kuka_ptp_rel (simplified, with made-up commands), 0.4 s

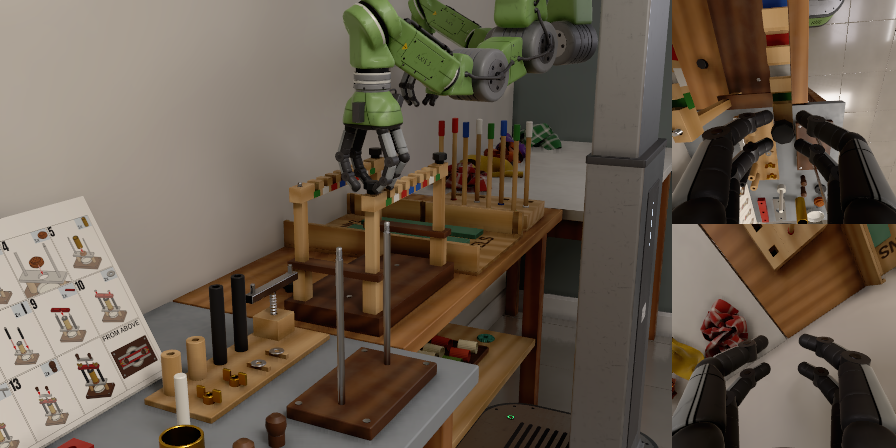R joints 21 -6 80 40 119 151 41, 504 -347 1037, 1 3 -100, 56 83 3, 33, tips 18 -25 146, 18 25 147, -18 24 146, -18 -25 147. L joints 76 -18 82 52 114 155 33, 178 592 1020, 0 0 -100, -100 9 0, 25, tips 19 20 147, 18 -20 147, -18 -20 147, -18 21 146. Torso joints 788. Base. Camera -407 1739 1301, 48 -84 -26, -87 -49 -2

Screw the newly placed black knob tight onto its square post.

R: PTP_REL {A1 0.00, A2 0.02, A3 0.05, A4 -0.06, A5 -0.03, A6 0.03, A7 -0.02}
R: GRIP(32.9)
L: PTP_REL {A1 -0.26, A2 0.07, A3 0.06, A4 -0.10, A5 -0.72, A6 0.31, A7 45.25}
L: GRIP(16.7)
L: SET_thumb({thumb_x 0.0, thumb_y -3.5, thumb_z 0.0})
L: SET_index({index_x 0.0, index_y 3.5, index_z -0.1})
L: SET_middle({middle_x 0.0, middle_y 3.4, middle_z 0.0})
L: SET_ring({ring_x 0.0, ring_y -2.1, ring_z -0.5})
